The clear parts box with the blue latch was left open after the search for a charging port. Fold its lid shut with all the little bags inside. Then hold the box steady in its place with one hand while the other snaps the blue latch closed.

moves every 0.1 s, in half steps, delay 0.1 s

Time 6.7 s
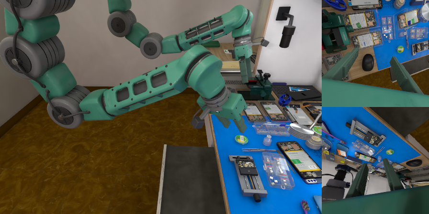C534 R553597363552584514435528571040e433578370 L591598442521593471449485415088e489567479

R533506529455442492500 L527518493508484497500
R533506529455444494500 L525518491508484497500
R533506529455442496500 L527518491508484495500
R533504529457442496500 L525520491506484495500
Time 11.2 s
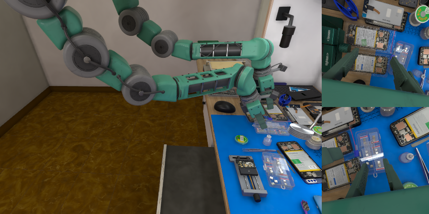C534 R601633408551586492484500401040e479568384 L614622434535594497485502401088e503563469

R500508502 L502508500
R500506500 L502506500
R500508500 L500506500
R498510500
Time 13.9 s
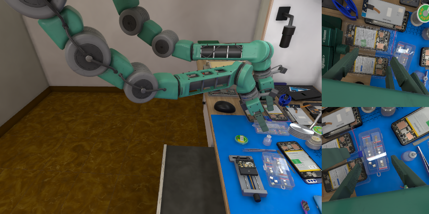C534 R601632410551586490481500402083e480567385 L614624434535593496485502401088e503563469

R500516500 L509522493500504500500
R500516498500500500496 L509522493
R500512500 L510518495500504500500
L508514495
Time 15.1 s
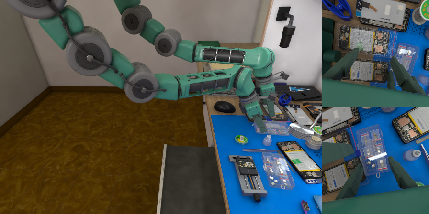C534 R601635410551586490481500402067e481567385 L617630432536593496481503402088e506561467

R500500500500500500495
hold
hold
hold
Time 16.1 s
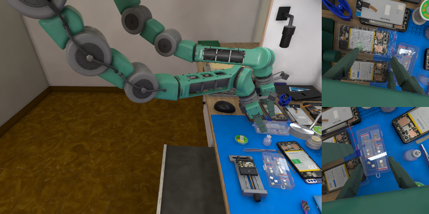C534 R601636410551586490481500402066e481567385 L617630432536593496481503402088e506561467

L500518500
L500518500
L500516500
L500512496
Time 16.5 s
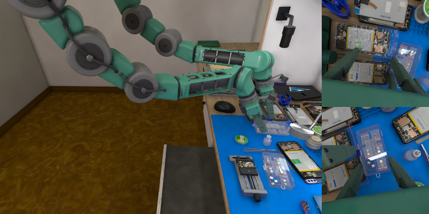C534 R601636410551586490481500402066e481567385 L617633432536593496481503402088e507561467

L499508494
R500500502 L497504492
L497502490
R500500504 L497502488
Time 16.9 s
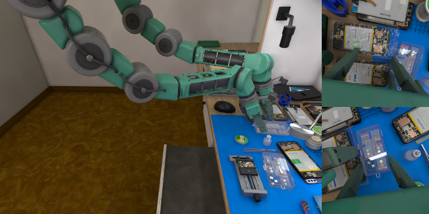C534 R601635410551586490481500402066e481567385 L617635431536593496481503402088e507561467

R501500506 L497502488
R501500510 L497502488
R501500512 L497502488
L497502488
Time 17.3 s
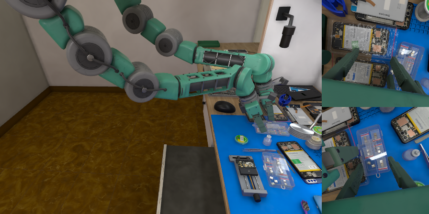C534 R601635410550586489479499402066e481567386 L617635430536593497482504402087e507561466

hold
hold
hold
R501500510 L498500496
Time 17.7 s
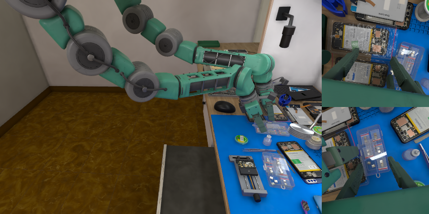C534 R601635410550586488479499402066e481567386 L617635430536593497482504402087e507560466

R501500508502494500510 L498498504
R500500504502494500506 L499496512
R500500502502496500512 L501496514
R500500498 L503498512
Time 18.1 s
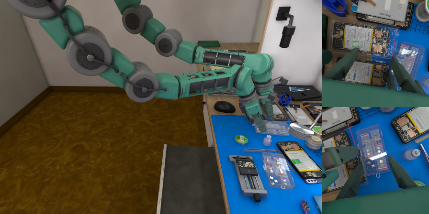C534 R601635410551586489480499402066e481567386 L617634431536593497482503402088e507561467

hold
R500502498
hold
hold
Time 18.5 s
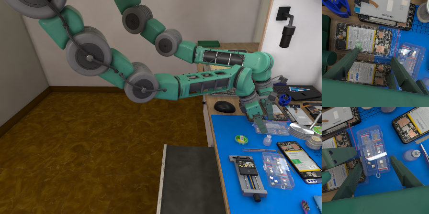C534 R601635410551586490481500402077e481567385 L617634432536593496481503402088e507561467

L500498500
R496496500 L498492500
R492488501 L494482503
R486472503 L488468505
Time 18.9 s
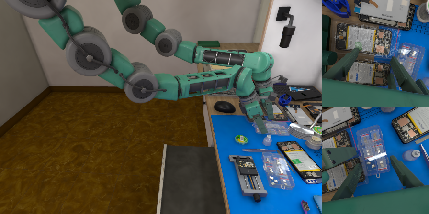C534 R601635410551586490481500402078e481567385 L617634432536593496481503402088e506561467

R478460502 L483454510
R466448501 L475442513
R454442499e457526488 L466436518
R443436498e452528487 L454432521
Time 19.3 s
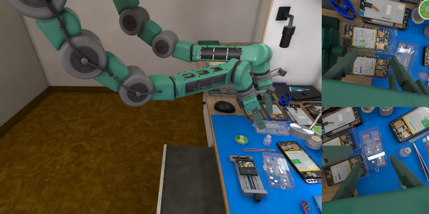C534 R597628410551586490481500402078e476570384 L614625434536593496481503402088e502563469

R439434496e452524487 L448430523
R443434496e457516488 L448432525
R449442495e465512491 L452440523
R464456498 L464454518
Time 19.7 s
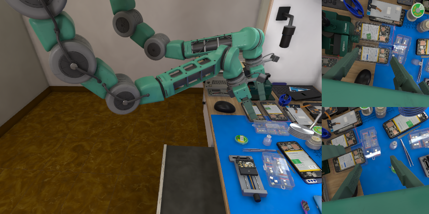C534 R586616409551586490481500402078e466575381 L605613438536593496481503402088e493567473

R476474498 L477470510
R490488499 L488488505
hold
R500500500
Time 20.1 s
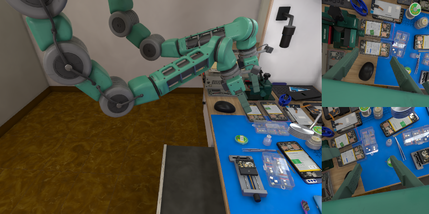C534 R579608409551586490481500402078e462576380 L598604441536593496481503402088e489568474

hold
hold
hold
hold
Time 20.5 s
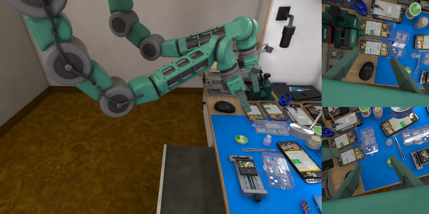C534 R579608409551586490481500402078e462576380 L598604441536593496481503402088e489568474

hold
hold
hold
hold
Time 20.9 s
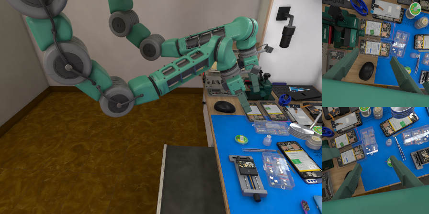C534 R579608409551586490481500402078e462576380 L598604441536593496481503402088e489568474

hold
hold
hold
hold
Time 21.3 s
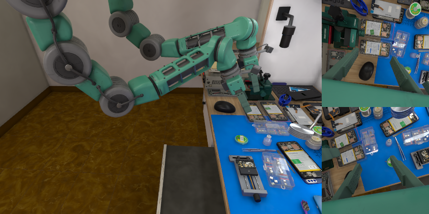C534 R579608409551586490481500402078e462576380 L598604441536593496481503402088e489568474

done
